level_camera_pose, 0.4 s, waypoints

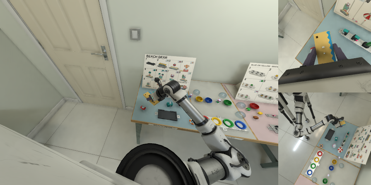R 90 515 435, -34 84 43, 80 1 60, 55. Base. Head 19 47. Camera 1424, 0 73 68, 100 0 0
R522629359466584543580501560055 B500500500 E500500

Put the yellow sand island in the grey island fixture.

R529630355490584554599501517045
